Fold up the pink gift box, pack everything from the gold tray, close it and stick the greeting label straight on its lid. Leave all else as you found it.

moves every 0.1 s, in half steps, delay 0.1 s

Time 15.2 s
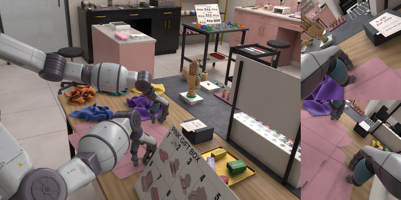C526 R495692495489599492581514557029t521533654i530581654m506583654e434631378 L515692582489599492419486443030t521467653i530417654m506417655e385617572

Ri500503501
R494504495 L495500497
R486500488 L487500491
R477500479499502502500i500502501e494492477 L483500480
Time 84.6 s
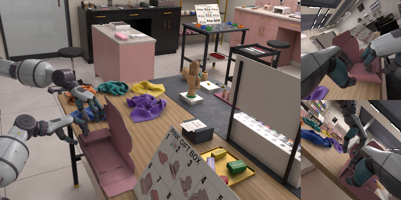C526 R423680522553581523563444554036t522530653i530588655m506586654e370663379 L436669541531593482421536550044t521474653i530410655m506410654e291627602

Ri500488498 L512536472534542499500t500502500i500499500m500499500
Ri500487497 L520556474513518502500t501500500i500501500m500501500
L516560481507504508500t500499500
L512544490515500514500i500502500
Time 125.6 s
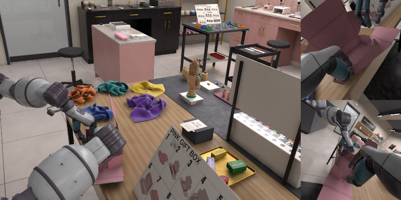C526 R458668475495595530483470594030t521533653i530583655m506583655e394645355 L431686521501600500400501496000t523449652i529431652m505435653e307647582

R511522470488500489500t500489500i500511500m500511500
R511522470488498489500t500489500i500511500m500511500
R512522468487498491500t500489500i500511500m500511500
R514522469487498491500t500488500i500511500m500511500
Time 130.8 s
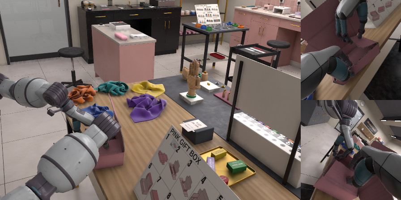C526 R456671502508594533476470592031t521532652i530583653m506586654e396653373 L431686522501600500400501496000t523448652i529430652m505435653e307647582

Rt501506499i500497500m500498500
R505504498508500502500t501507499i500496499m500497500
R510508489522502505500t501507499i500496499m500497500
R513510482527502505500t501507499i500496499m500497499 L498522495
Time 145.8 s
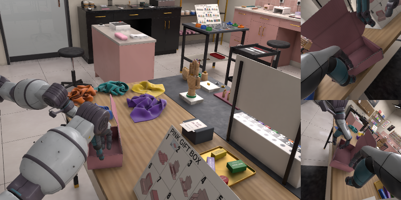C526 R458663473509599505506495600040t522528653i530588655m505589655e397642354 L433685520503600501401503486026t522465653i530419655m505418655e309649578

Lt500495500i500506500m500505500
Li500506500m500505500
Lt500495500i500506500m500505500
Lt499495500i500506500m500505500
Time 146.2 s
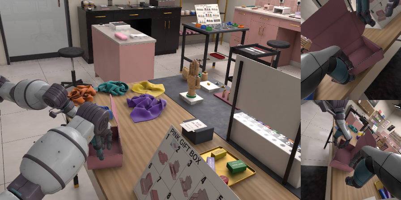C526 R458663474509600505506495600040t522528653i530588655m505589655e397642354 L433685520503600501401503486013t522459653i530427655m505425655e309650578

Lt499495500i500506500m500505500
Lt500495500i500506500m500505500
Lt500495500i500502499m500506500
Lt500498500i500503499m500501500
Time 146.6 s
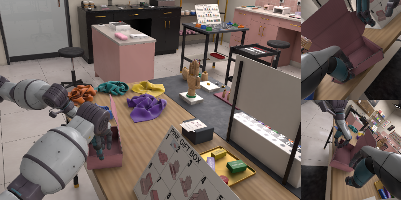C526 R458663474509600505506495600040t522528653i530588655m505589655e397642354 L433685520503600501401503486002t521454654i530433656m505431655e309650578

Lt502486494i500512495m501503497
Lt503472488i499521491m501507495
Lt505463482i498527487m501511494
Lt505465483
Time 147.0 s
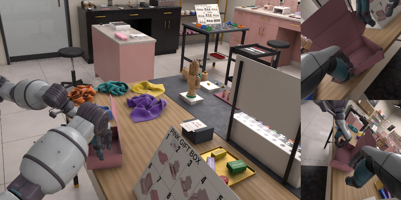C526 R458663474509600505506495600040t522528653i530588655m505589655e397642354 L433685520503600501401503486000t522452653i530434655m506433653e309650578

L501500503499498502500t505465483
L512500520499486502500
L528500539499474502500
L535500547499470502500
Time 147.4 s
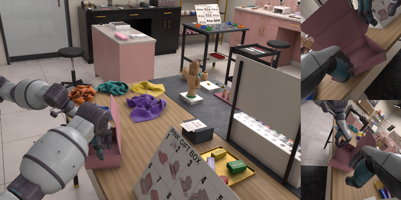C526 R458663474509600505506495600040t522528653i530588655m505589655e397642354 L434685522502600500402502482000t521452653i531435655m506433654e309650577

L535500547499468502500
L532500548500468500500
L532500548502468501500
R500500500 L533500546501468503500e533506483
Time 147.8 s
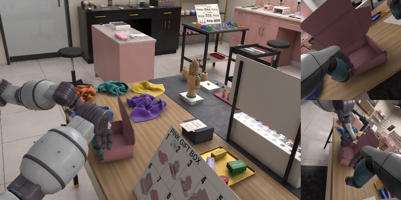C526 R458663473509600505506495600040t522528653i530588655m505589655e397642354 L441685532501600500409501459000t521452653i531436655m506433653e314653573

L534500548501468503500e534504486
L534500548502470501500e534506481
L529502544500474500500e530508484
L516502526500492500500e514498503
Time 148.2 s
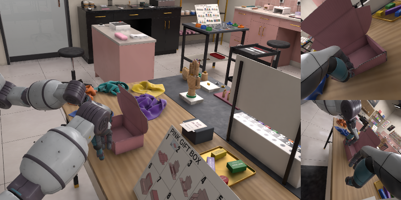C526 R458663473509600505506495600040t522528653i530588655m505589655e397642354 L448685543500600500421500439000t521452653i531436655m506433654e321654569

L504504509502512501500e495490518
L499502502500514500500
L496504498
L499504497500502500500
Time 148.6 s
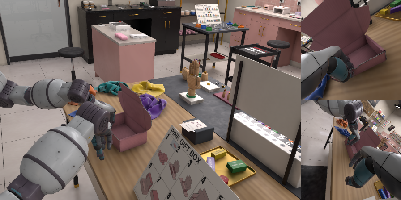C526 R458663474509599505506495600040t522528653i530588655m505589655e397642354 L450685546500600500420500440000t521452653i531435655m506433653e322653570

hold
L499502497500502500500
L499504497500508500500
L499504497499516502500
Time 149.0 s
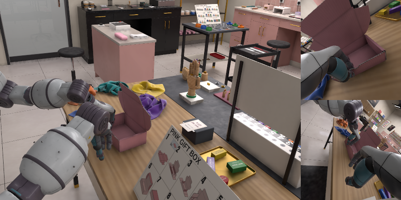C526 R458663473509600505506495600040t522528653i530588655m505589655e397642354 L450685546500600500419500441000t521451653i531435655m506433653e322653571

L499504497499520502500
L499504497498520499500
L499504497498520499500
L499504497499518502500t504472488i498520491m500506497
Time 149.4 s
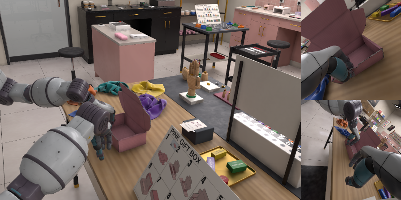C526 R458663474509600505506495600040t522528653i530588655m505589655e397642354 L450685546500600500413500451000t522452653i531435655m506435653e320651574

L501502498499512502500t501490497i499507497m500502499
L501498498t499500500i499500500m500499500
Lt498500500i498499500
Lt499501500i499500500m500499500
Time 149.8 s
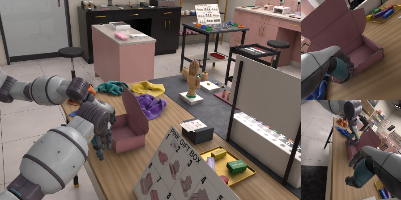C526 R458663474509600505506495600040t522528653i530588655m505589655e397642354 L450685545500600500409500458000t523453653i532434655m506434653e320650577

Li500499499
L500496500t500502499i499497499m500497500
L500478500t499506499i500490499m500493500
L500458500t499511499i500486499m500489501
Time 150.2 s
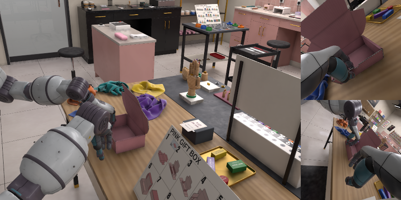C526 R458663474509600505506495600040t522528653i530588655m505589655e397642354 L450684545500600500409500459003t522455653i531431654m506432653e320649577

L500448500t499512500i499487500m500487501
L494448499500502500500m500490501e510488516
L465444507502506496500t500504501e479482532
L434440516503508495500e441474546
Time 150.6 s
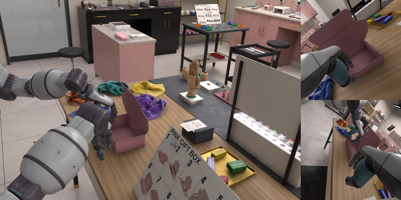C526 R459663473509600505506495600040t522528653i530588655m505589655e397642354 L449673545501600500408501460029t521467653i530417654m506418654e322648579

L415448527502510492500
L411458538502512492500
L408472545502512492500
L410476549502512492500
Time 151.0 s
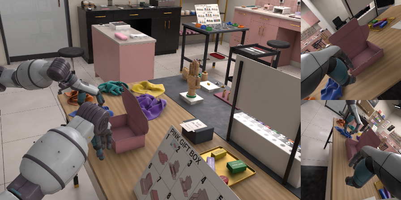C526 R458663474509600505506495600040t522528653i530588655m505589655e397642354 L431662552507600502406508467030t521468653i530417654m506417654e305641590

L409480551502512492500
L410482553502512492500e375394560
L411482552502510492500e381376559
L415482549501510494500e391362552
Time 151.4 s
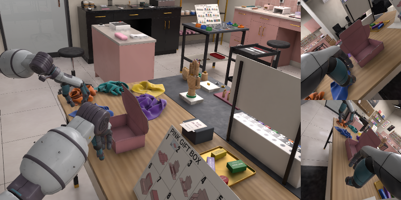C526 R458663474509600505506495600040t522528653i530588655m505589655e397642354 L412657563514599504404515476030t521468653i530417654m506417654e278623602

L429484543501510494500
L442490536500508496500
L448492532500506496500
L461492525502504496500
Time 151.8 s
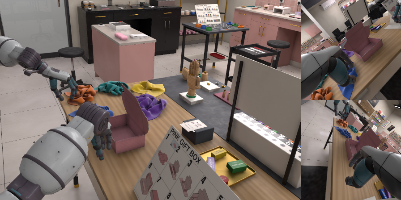C526 R458663473509600505506495600040t522528653i530588655m505589655e397642354 L397654572519598503404520482030t521468653i530417654m506417654e258594612

L481496511
L496500503
hold
hold
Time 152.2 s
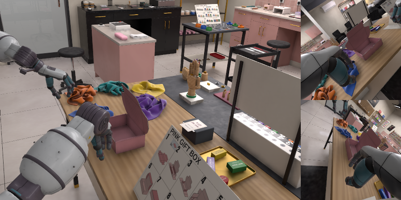C526 R458663473509600505506495600040t522528653i530588655m505589655e397642354 L394653574521598504404521484030t521468653i530417654m506417654e254580615

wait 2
R500498500
L499498502
hold
L500500500
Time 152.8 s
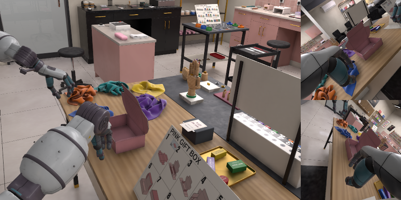C526 R458663474509600505506495600040t522528653i530588655m505589655e397642354 L394653574520598504404521484030t521468653i530417654m506417654e254580615

hold
hold
R499498502
R500498504
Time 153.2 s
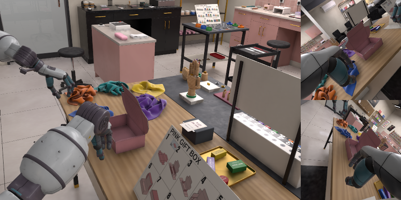C526 R458663474509600505506495600040t522528653i530588655m505589655e397642354 L394653574520598504404521484030t521468653i530417654m506417654e254580615

R498498508
R496496512499502502500e513496502
R495494515498502504500e521490502
R494492517498502504500e525490504
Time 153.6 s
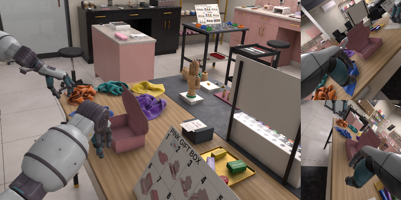C526 R458662476508600504507495600040t522528653i530588655m505589655e399642355 L393653574520598504404521484030t521468653i530417654m506417654e254580615

R492490521498504504500e526492506
R491490522496504503500e529490508
R491488527496504503500e535486511
R488488528496506504500e538484510
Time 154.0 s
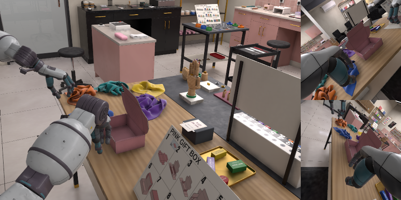C526 R456660480506600501509498600040t522528653i530588655m505589655e405640356 L394653574520598504404521484030t521468653i530417654m506417654e254580615

R486488527495506506500e540482509
R486486527496508504500e544478511
R486486527496508504500e545476509
R486490524493510505500e546474510
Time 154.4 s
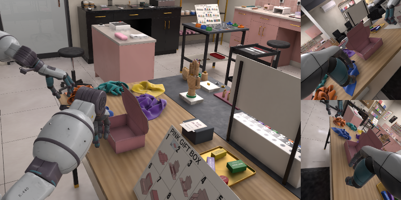C526 R453657486502600497515503599040t522528653i530588655m505589655e414636358 L394653574520598504403521484030t521468653i530417654m506417654e254580615

R488488523494512504500e548470511
R487488521494512504500e549466509
R487490516492514503500e549462509
R488490514492516503500e549460509
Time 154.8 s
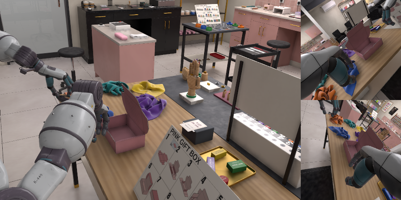C526 R450655490499600491523509597040t522528653i530588655m505589655e424630361 L394653574520598504403521484030t521468653i530417654m506417654e254580615

R492492512492516503500e547456508
R492496507493518501500e546454506
R496494503492520498500e545450505
R497498496491522500500e543452504
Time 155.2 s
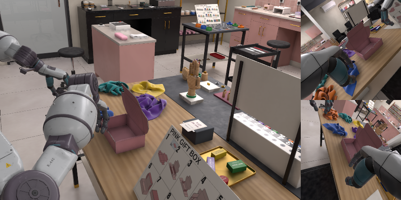C526 R448654491497599485536515592040t522528653i530588655m505589655e435620363 L394653574520598504403521484030t521468653i530417654m506417654e254580615

R502494496494522499500e541448503
R503500490495522497500e538446499
R506498488494524495500e537444498
R508498484494526495500e534446499
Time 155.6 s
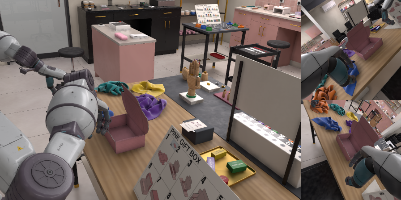C526 R448654490495598481552519583040t522528653i530588655m505589655e444609364 L394653574520598504403521484030t521468653i530417654m506417654e254580615

R512496481496526496500e530444497
R513500478497526496500e527446496
R517498475496526494500e523446494
R518498473497526492500e521448495
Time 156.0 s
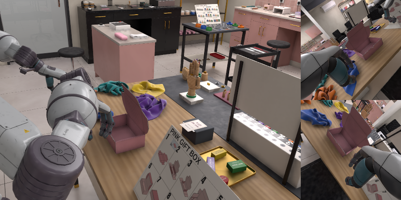C526 R451654485495598479568519571040t522528653i530588655m505589655e450597363 L393653574520598504403521484030t521468653i530417654m506417654e254580615

R520496474499526493500e517446493
R519498471499526493500e515450492
R522494471500526491500e513452491
R522498471502524492500e509456491
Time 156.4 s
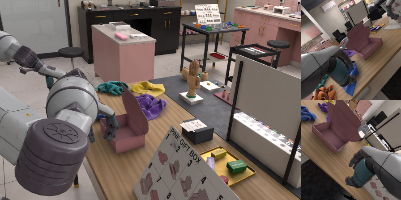C526 R455653479496598479582515555040t522528653i530588655m505589655e454586361 L394653574520598504404521484030t521468653i530417654m506417654e254580615

R521496472502522492500e507458490
R519494471502522492500e506462492
R517496471502522492500e506466492
R518496473504520493500e505468491
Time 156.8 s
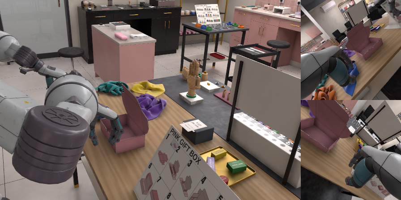C526 R459652472498598482591509540040t522528653i530588655m505589655e456577359 L393653574520598504404521484030t521468653i530417654m506417654e254580615

R518494478503516495500e502470492
R515494479503514495500e501474494
R513494479503514495500e501478494
R509496482502512496500e502482496
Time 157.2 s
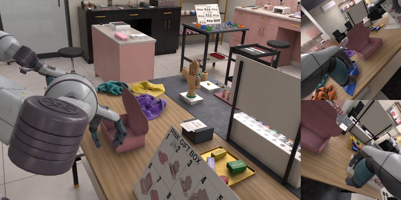C526 R463651467501599485596504529040t522528653i530588655m505589655e456570357 L394653574520598504404521484030t521468653i530417654m506417654e254580615

R509496487500510496500e501484498
R508498488500508496500e499488497
R506498492502506496500e499490497
R503500495e501494498
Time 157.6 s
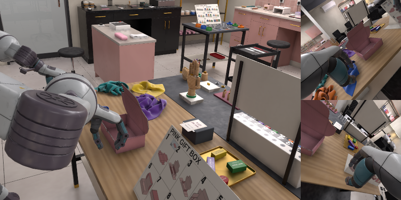C526 R465650465503599486598500522040t522528653i530588655m505589655e456567356 L394653574520598504404521484030t521468653i530417654m506417654e254580615

hold
hold
hold
B503500500
B513502500
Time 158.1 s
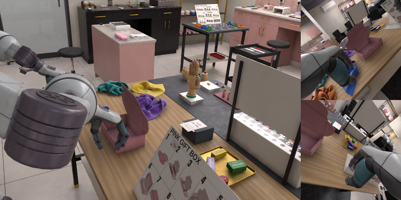C526 R465650464503599487598500521040t522528653i530588655m505589655e456566356 L394653574520598504404521484030t521468653i530417654m506417654e254580615

B528505500
B542507500
B552508500
B558509500
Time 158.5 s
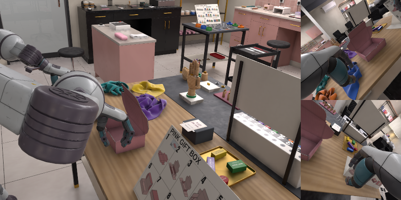C526 R473650470504599487598499521040t522528653i530588655m505589655e465566362 L401652580521598504404521484030t521468653i530417654m506417654e263580621

B559509500
B555509500
B547508500
B537506500
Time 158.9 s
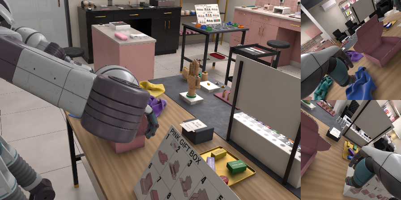C526 R495650486503599486598500521040t522528653i530588655m505589655e485566377 L423653596520598504403520484030t521468653i530417654m506417654e283580636

B524504500
hold
hold
hold
